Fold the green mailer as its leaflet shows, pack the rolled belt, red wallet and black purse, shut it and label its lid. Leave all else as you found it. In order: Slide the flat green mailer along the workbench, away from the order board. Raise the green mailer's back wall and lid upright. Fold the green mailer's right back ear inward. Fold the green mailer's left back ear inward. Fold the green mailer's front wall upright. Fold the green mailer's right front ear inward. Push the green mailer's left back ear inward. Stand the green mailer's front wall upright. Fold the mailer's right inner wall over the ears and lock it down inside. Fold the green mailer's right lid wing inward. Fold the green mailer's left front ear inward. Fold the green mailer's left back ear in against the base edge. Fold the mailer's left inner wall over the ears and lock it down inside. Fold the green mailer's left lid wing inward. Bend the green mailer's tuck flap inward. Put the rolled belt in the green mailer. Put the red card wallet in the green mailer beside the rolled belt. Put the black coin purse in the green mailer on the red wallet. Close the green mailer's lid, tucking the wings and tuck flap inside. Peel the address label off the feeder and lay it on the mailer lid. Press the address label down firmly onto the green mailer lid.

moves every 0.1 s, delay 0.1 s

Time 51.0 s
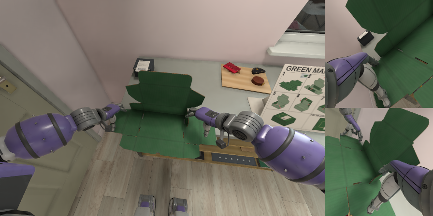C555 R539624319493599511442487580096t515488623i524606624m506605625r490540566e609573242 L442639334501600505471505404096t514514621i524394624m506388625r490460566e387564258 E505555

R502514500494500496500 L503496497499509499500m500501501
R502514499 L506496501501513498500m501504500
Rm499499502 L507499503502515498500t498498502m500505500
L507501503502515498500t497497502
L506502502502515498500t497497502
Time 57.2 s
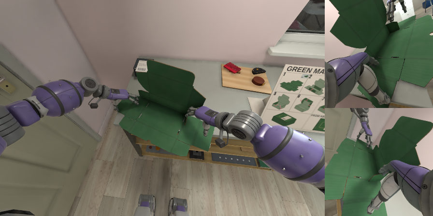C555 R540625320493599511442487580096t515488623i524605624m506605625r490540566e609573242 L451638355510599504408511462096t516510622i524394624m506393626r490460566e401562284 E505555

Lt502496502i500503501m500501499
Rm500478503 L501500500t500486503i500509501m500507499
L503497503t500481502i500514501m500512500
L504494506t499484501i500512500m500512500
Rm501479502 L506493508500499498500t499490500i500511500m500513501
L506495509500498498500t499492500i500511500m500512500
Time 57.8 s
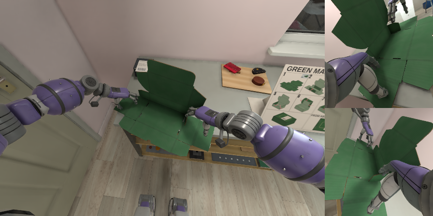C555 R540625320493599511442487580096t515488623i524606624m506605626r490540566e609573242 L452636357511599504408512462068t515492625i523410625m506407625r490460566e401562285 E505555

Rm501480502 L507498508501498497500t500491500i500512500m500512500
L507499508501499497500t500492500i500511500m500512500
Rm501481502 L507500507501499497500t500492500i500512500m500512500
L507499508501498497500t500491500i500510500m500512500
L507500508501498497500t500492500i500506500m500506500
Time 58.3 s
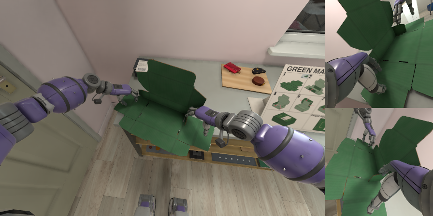C555 R540625320493599511442487580096t515488623i524605624m507605626r490540566e609573242 L456635361517598506410518459037t515480625i523429626m506427626r490460566e404564287 E505555

Rm500482502 L508500508501499497500t500496500i500503500m500505500
L507500507501499497500t500496499i500504499m500503499r500500499
L507500508501498497500t501487496i499508498m500508497r500500497
Rm501483502 L507500508501498497500t500499500i501500500m500501500r500500499
L508501508501499497500t500503501i500497501r500500501
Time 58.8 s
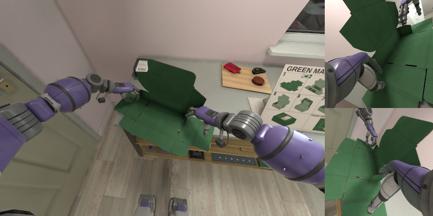C555 R540625320493599511442487580096t515488623i524606624m506605626r490540566e609573242 L460634365522597509413524457018t515468623i523436624m506435624r490460564e408566288 E505555

L508500508502499497500
Rm501483502 L507500507502498497500
Rm500484502 L507501507501498497500t500501500
L507501508501499498500m501499500
L506501508501499498500
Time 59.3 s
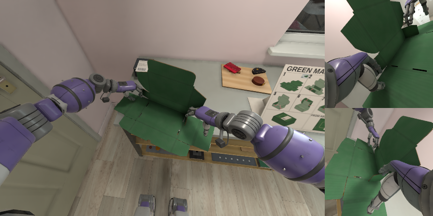C555 R540625320493599511442487580096t515488623i524606624m506605625r490540566e609573242 L464634369527596512415529456028t515475625i523432626m506433625r490460566e412569290 E505555

Rm501485502 L505502508m501498500
L504504507500499499500m500498500
Rm501486502 L503505507
L500507506
Rm501486502 L500507504
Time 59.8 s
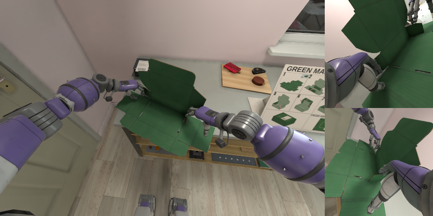C555 R540625320494599511442487580096t515488623i524605624m506605625r490540566e609573242 L465636373529595513416531455028t515475625i523432626m507431625r490460566e417570292 E505555

Rm501487502 L499508502
Rm501487503 L498509500
L497511499
L498511499m499500500
L500510499t498504501
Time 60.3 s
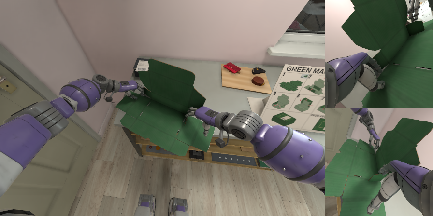C555 R540625320494599511442487580096t515488623i524605624m506606625r490540566e609573242 L464638373529595513416531455024t516470623i523432626m507431625r490460566e419571294 E505555

Lt498506502
Lt498508502
Lt497510502
L500510498t497517502i500494500m500494501
L499510497t497525501i500488500m500486501
L498510495499499499500t497535500i500484500m500479500
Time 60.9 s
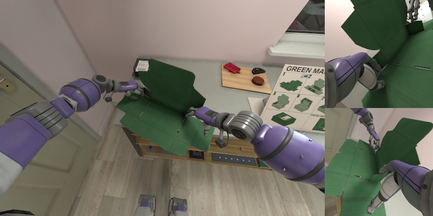C555 R540625320493599511442487580096t515488623i524606624m507606625r490540566e609573242 L464638373529595513416531455029t515470623i523426626m506426626r490460566e419571293 E505555

L496509492497498499500t498545498i500482500m500474498
L494509489497497499500t500555494i500482500m500472496
Rm500486503 L493511487497497500500t501559488i500482499m500470494e486501490
L491514484496497500500t502557483m500473494
L490517482496496499500t503553480i500492499m500481496
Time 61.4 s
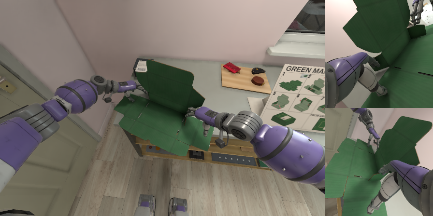C555 R539625320493599511442487580096t515488623i524606624m508610625r490540566e608573242 L463635370530595511420532449092t516499626i523399625m506386621r490460566e412569290 E505555

Rm498482504 L490518480497495499500t502543479i500496499m500490498
L490517479497495498500t502530483m500498501
Rm497479504 L492512480498495496500t501515490m500505503
Rm499496500 L495509480498496496500t499507495i501497499m500514505
Ri499494503m500511498 L497509480499496496500t499504498m501515504
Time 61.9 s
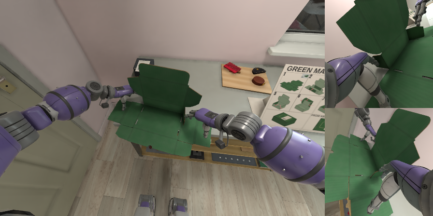C555 R540626319494599509441489580096t515488623i525612622m506592628r490540566e608573242 L460637361530595508425528440096t516532613i523396625m506382622r490460566e403568282 E505555

Ri499492503m500513497 L497508481499496495500t500500501i502497499
Ri498490504m500509498 L498507483499496496500t500494505m500505501
Ri498489504 L500508483499497496500t502491506
Ri498488504m500502499 L502509484498498496500t505491505
Ri499488504 L504510485498498495500t510491505
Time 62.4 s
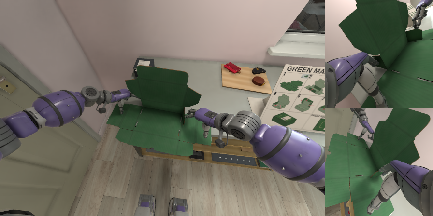C555 R540627319494600508441490580096t515488623i523608624m506606626r490540566e608573242 L458636355531595507430527434096t507523618i524393624m506393625r490460566e398566278 E505555

Ri499490503 L506510488498499495500t512492505
L506509491t511489506
Ri500494502 L507509494499501496500t512487506i501500499
Ri501495501 L509508495499503496500t516485507i501501500
Ri501496501 L510508496500504496500t517484507i501502500
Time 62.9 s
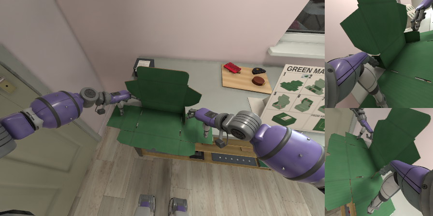C555 R540627319495600508442491581096t515488623i522601626m506606625r490540566e609573242 L459636353532595503429526434096t510521619i523394624m506393625r490460566e398566277 E505555

Ri502498500 L510507497500503497500t516483507i501504502
Ri502503499 L509507497500503498500t512482506i501505502
Ri502506498 L509507498500504498500t508483505i501506502
Ri502508497 L508507498500504498500t503484504
Ri502509497 L507507498500504498500
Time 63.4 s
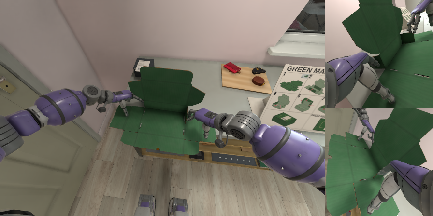C555 R540628318496600506441492581096t515488623i524598627m506606625r490540566e608574242 L462636353532595499425525439096t528508624i524402626m506393625r490460566e400566280 E505555

Ri501509497 L505507498500503499500t495492501i500496499
Ri500507498 L504507498501502499500t493495501i500493498
Lt490497501i499493498m501500500
L503507498501501498500t488498501
Ri499503499 Lt487500500i500494498
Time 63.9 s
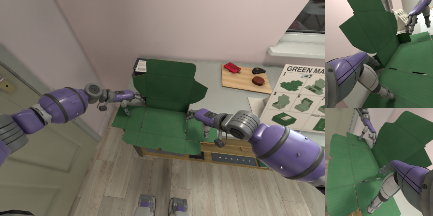C555 R540628318496600506441493581096t515488623i524606624m506606625r490540566e608574243 L463636353533595497423525441094t527505625i523399625m506394625r490460566e401567281 E505555

Lt486501499
Lt484503499i502493498
Lt482504498i502492497
Lt480505498i503492497
Ri499500500 Lt479506496i503492496
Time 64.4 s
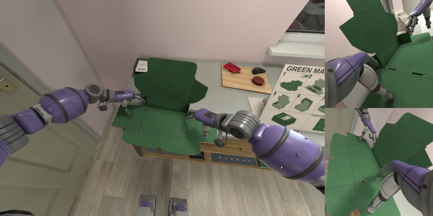C555 R540628318496600506441493581096t515488623i524607624m506606625r490540566e608574243 L463636353533594497424525440095t522506625i522397625m507394625r490460566e401567281 E505555

Ri499499500 Lt480507496i504494498
Lt482508495
R504501500 L495507498t485507495i504497499
R513501499m500500501 L486504498t487507495i503499500e496499496
R520501499499502500500 L478500499501500500500t490507496i502501501
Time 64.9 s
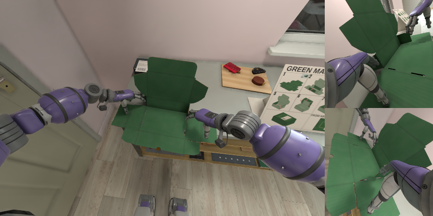C555 R543628318496600506441493581096t515488623i523606624m506607625r490540566e609572242 L461636353532595497424524440096t506511622i525395623m507394625r490460566e400566280 E505555

R522501501498506500500 L477496499500496502500t496505497i500504502
R520502503497509499500i501500501 L483495498498492504500t501503499i499501501
R515503507496512499500 L490496497496489507500t510498502i498498500
R511503510495514499500m500500499 L495499497495488508500t512496503
R509503510495514499500 L497499498495487508500t510496503
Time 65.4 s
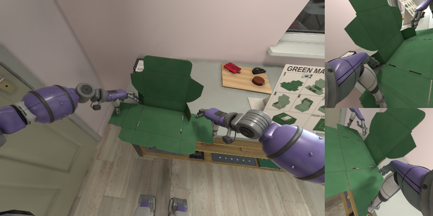C555 R552629320498600501457499590096t515488623i524605625m506606626r490540566e610571241 L453634352523597497432514428096t509515621i524395625m507394625r490460566e394558279 E505555

R508503510495514498500 L497499497495487508500t506498502
R509503510495514498500 L497498497495487507500
R509503510495515499500 L497499498495486508500
R509503510495515499500 L497499498495486508500
R509503510495515498500 L497499499495486508500
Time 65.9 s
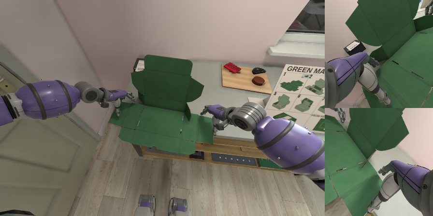C555 R557630325499600492482508598096t515488623i524604625m506606625r490540566e606576244 L451633350511599492450499413096t516513623i524396625m507394625r490460566e392551281 E505555

R509503510496514498500 L496500499495486508500
R508503510496514498500 L497500499495486508500
R509503510495514499500 L497499498495486509500
R508505509496512499500 L497501499496488508500e506500507
R505510505497508499500 L498506499497492505500
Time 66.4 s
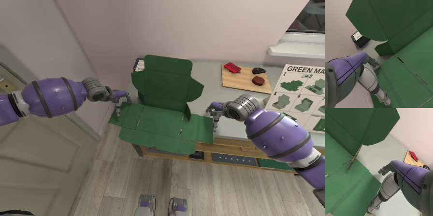C555 R562632330498599484508516598096t515488623i524604625m506606625r490540566e601580250 L449633349499599485474485404096t516513623i524396625m507394625r490460566e394552283 E505555

R502513502499504499500 L499511498498495503500
R500516499 L499515497
R500513498500500500500 L500514497
R499507496 L499509493
R499503494 L498507489
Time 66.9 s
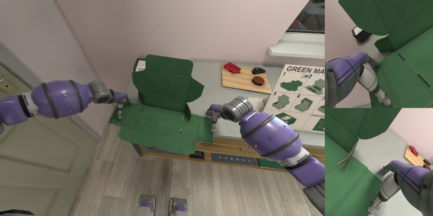C555 R562637331498599483511517598096t515488623i524604625m506607625r490540566e598582250 L448637349497599485479485403096t516513623i524396625m506393624r490460566e396555284 E505555

R498502492m500499501 L497506487498499500500i500498499
R498502493499499500500 L497506486m500504502
R499502494499498500500m501496502 L497506485497499501500m500506503
R499502494499498500500 L497505486497498501500i500497499m499508503
R498502495499498501500m501494502 L497505486497498500500m499510503
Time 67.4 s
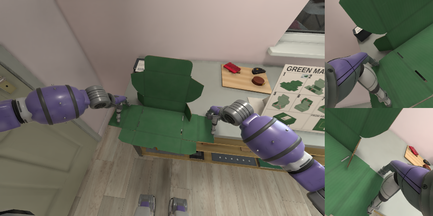C555 R561637328499599484509516598096t515488623i524604625m506610625r490540566e600581247 L447637343498599486481486403096t515513623i523396625m507388624r490460566e393554280 E505555

R498502496499497501500m500494501 L496506486497498500500m499511503
R498502496498497500500m500494501 L496506486497498500500m500511503
R498502496498498500500m500494501 L497506487496498501500i500501500m500511503
hold
Lm499510503
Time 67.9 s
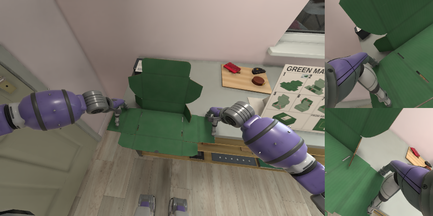C555 R561637326499599484506516599096t515488623i524604625m506606625r490540566e600581247 L446637339498599486484486402096t515513623i523397625m507392625r490460566e391554278 E505555

hold
Lm499510502
Rm501496501 L498506494
L498506491m499510502
R499502498 L498506489i501495498m500509502
R499502497m501497501 L498506489i501494498
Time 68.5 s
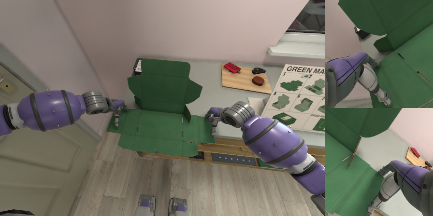C555 R561637326499599484506516599096t515488623i524604625m506605626r490540566e600581246 L446637338498599486484486402096t515513623i523399626m506395625r490460566e390554277 E505555

R500500498 L498503491i501493498
R500494502 L498495497i500495498m500507502
R500486505m500498500 L499487500498501500500i500498499
R500477503500499500500m499501499e507491507 L502481498500504499500i500501500m500499500
R499476497501497500500m499503499 L504484492502508498500m500494498
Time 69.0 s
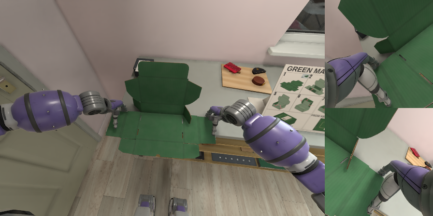C555 R561633327499599483506517598096t515488623i524604625m507603626r490540566e602579248 L446633335498599484483484403096t515513623i524393624m506402627r490460566e388551275 E505555

R497482494502493501500 L504493487505513498500m500492498
R495490493503490502500m500502500 L505502484507516497500
R494496493504489502500 L506506483507517497500
R494497493505489502500 L511505483506515498500
R494497493505488502500 L526503482503509499500e503505503
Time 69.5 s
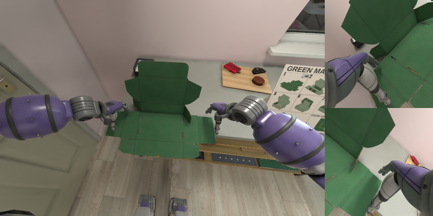C555 R559626324499599489490511599096t515488623i524604625m506606625r490540566e607575244 L449631329499600495458495409096t515513623i524394624m506394625r490460566e384549269 E505555

R494497492505488502500 L539501482499502500500
R495497493505489501500 L549499484496497502500
R495497493504489501500 L552498485494493503500
R495497493504488502500 L553497485494491503500
R495497493505489502500 L550498486494492503500e539527527
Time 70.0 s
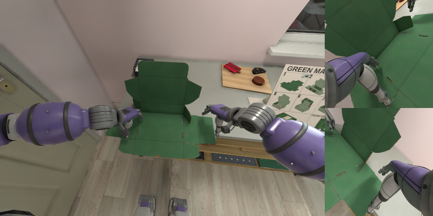C555 R555624320498600497469502595096t515488623i524604625m506606625r490540566e611570240 L471631320497600491460490409096t515513623i524395624m506394625r490460566e396561279 E505555

R494497492505489502500 L546500487494493502500e540523525
R495497492505488502500 L535503491493494503500
R495497493504488502500 L520508496492497503500
R494496493504489502500 L507510501493499502500
R494497493505489501500 L501511502493500502500
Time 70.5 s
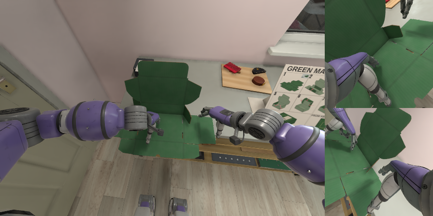C555 R553622317495600506450493586096t515488623i524604625m506606625r490540566e615564237 L489633315493597478470477407096t515513623i524394624m506394625r490460566e411569288 E505555

R495497494505490501500 L500510502493500502500
R497498495503492501500 L501511502493500502500
R498499497502494501500 L500512501494500502500
R499500499 L498512498495500502500m502495501
Lm502493501
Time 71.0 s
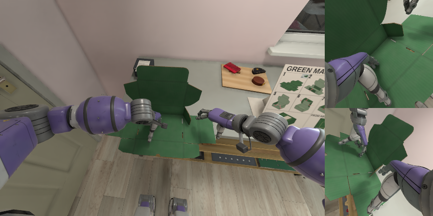C555 R551621315492599511438486577096t515488623i524604625m506606625r490540566e617561236 L490635317491595471471470409096t515513623i524395624m505400624r490460566e414569291 E505555

Lm502491501
Li499499500m502490501
Lm502488501
Li499498499m503487501
R500498501 Lm503486501
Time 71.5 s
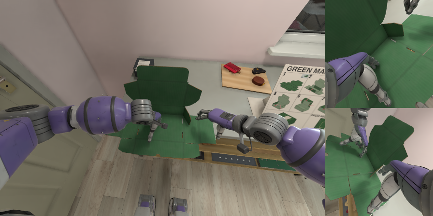C555 R550621315492599511438486577096t515488623i524604625m506606625r490540566e617561236 L490635317491596472471471409096t515513623i524394624m506400624r490460566e414569291 E505555

Li500499500m503485501
Lm503483500
Li500501501m502482499
Lm503481498
Lm503480498
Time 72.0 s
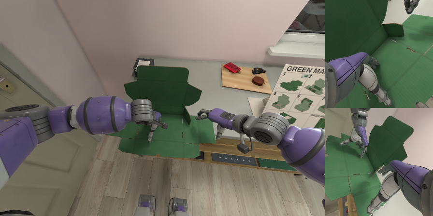C555 R550620315492599511438486577096t515488623i524604625m506606625r490540566e618561236 L490635317491596472472471409096t515513623i523394624m506400626r490460566e414569291 E505555

R501502504499497500500 L498514496m503479497
R502505508499493499500 L498515496
R503508512498489498500 L498516496m503478496
R503510515498486497500 Lm503477496
R503511516498485496500 Lm503476496
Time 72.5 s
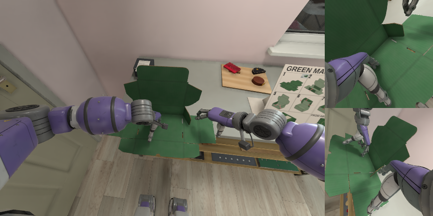C555 R551623318493599508429489569096t515488623i524604625m506606625r490540566e617561242 L490635317491596473472472408096t515513623i523395625m506400626r490460566e414570291 E505555

R503511516497485496500 Lm503475496
R503511515497486497500 Lm503475495
R503511515498486497500 Lm503474495
R503511515498485497500 L498515496m503473494
R503511516498485497500
